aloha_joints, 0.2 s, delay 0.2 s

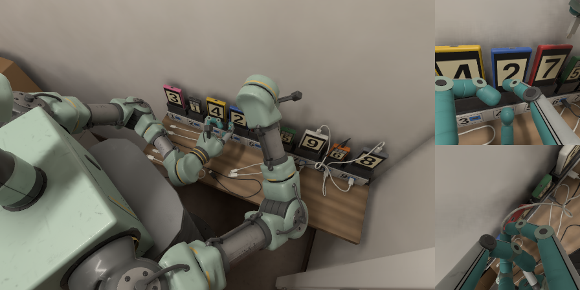R joints 56 11 -44 107 89 -136 -97, 563 -18 1053, 46 22 -86, -76 -40 -51, 12, tips 0 28 100, 7 1 140, -8 1 140. L joints 40 18 -92 114 8 -135 -98, 494 65 951, 97 19 -17, 25 -81 54, 10, tips 0 0 147, 16 -10 108, -17 -10 109. Torso joints 448. Base. Camera 169 -295 1705, 28 39 -88, 75 -66 -5
[0.690, 0.310, -1.601, 1.984, 0.143, -2.359, -1.703, 0.07, 0.000, 0.000, 0.147, 0.016, -0.010, 0.108, -0.017, -0.010, 0.109, 0.976, 0.200, -0.776, 1.874, 1.554, -2.370, -1.688, 0.09, 0.000, 0.028, 0.100, 0.007, 0.001, 0.140, -0.008, 0.001, 0.140, 0.448, 0.000, 0.000, 0.000]

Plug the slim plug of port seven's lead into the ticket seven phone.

[0.689, 0.310, -1.602, 1.982, 0.141, -2.358, -1.702, 0.07, 0.000, -0.001, 0.146, 0.016, -0.010, 0.109, -0.017, -0.010, 0.108, 0.947, 0.175, -0.750, 1.853, 1.490, -2.348, -1.761, 0.00, 0.000, 0.028, 0.100, -0.004, -0.001, 0.134, 0.003, 0.000, 0.134, 0.449, 0.000, 0.000, 0.000]
